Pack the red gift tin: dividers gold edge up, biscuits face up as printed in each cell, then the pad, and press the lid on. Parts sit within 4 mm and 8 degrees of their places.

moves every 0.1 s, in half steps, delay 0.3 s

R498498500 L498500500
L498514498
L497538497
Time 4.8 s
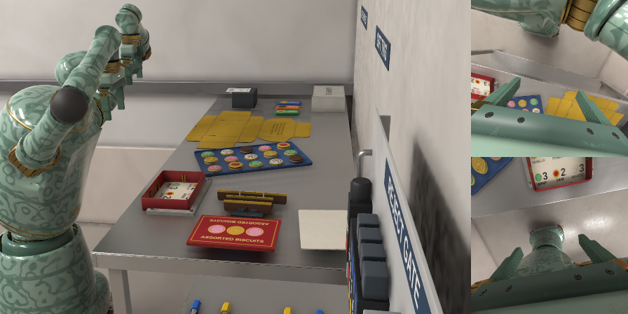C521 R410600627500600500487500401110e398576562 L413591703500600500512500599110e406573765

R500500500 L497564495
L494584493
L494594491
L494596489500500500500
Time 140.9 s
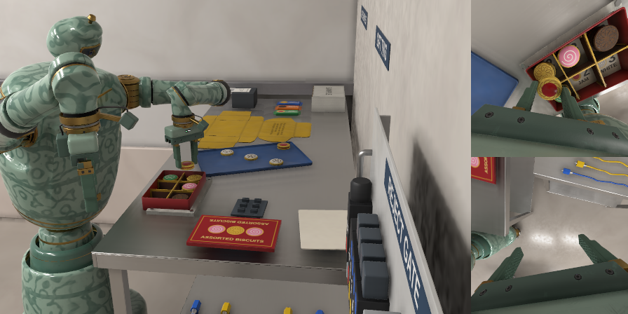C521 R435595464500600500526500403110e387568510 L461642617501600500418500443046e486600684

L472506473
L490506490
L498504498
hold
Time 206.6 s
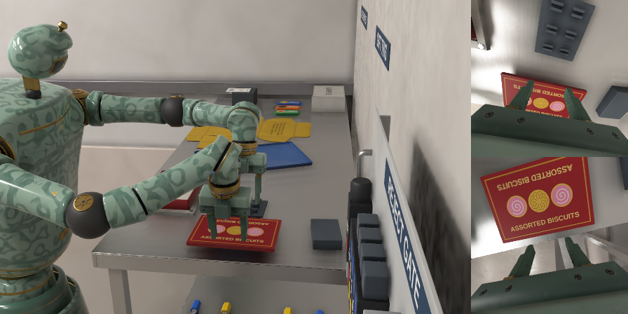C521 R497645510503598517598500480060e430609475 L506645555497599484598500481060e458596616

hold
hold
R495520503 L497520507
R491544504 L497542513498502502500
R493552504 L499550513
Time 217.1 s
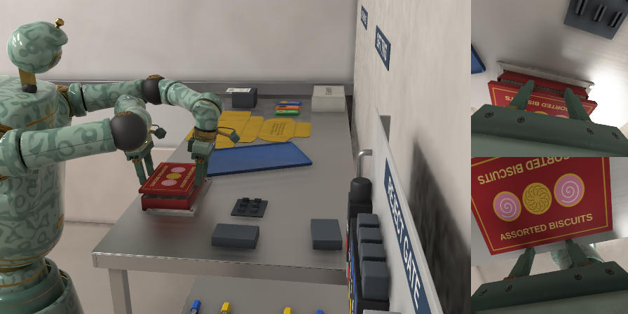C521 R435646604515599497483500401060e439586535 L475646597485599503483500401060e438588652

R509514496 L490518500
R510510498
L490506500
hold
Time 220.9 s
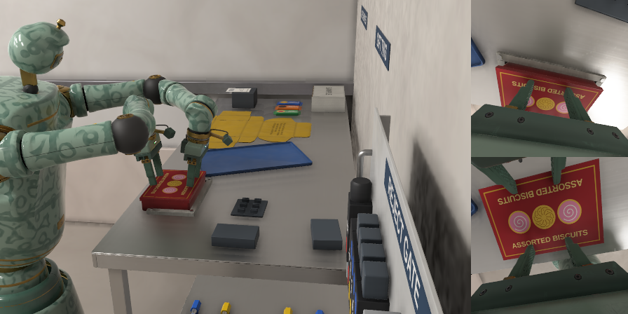C521 R442645604517598497485500401060e440586534 L469646600483598503482500402060e438589659

R458434505 L541432493
R468450505 L529450494
R484476503 L514476497
R496492501
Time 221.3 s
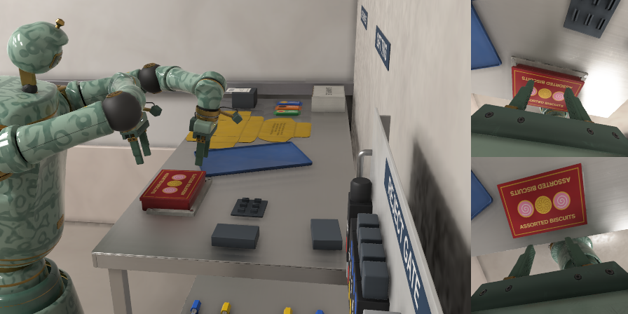C521 R433628605518598498485500401060e437573535 L478628598482598503482500402060e437578651

hold
hold
hold
hold
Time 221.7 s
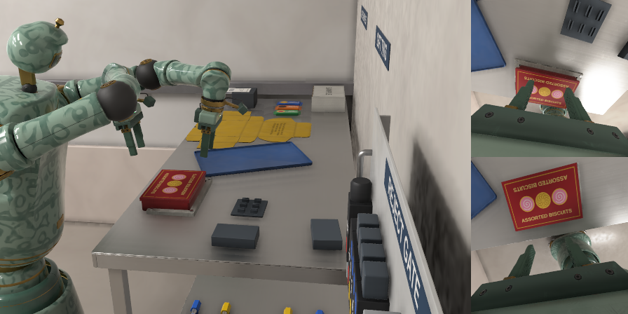C521 R430623605517598498485500401060e434567536 L480624598482598504482500402060e437574645

hold
hold
hold
hold
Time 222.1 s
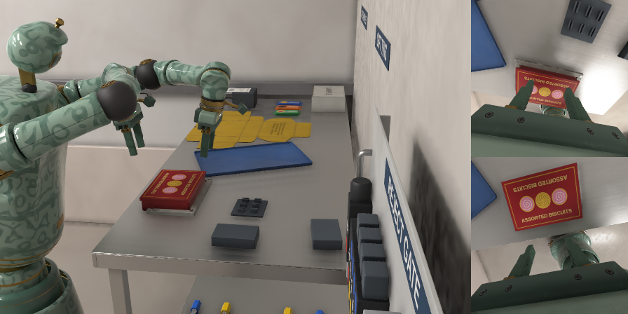C521 R430623605517598497485500401060e435567536 L480624598483598504482500402060e437574645

hold
hold
hold
hold
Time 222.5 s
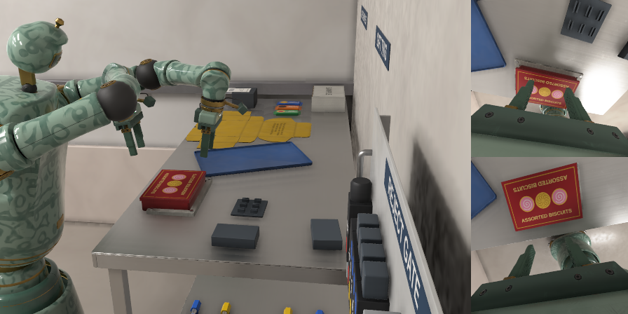C521 R430623605517598497485500401060e435567536 L480624598483598504482500402060e437574645

done
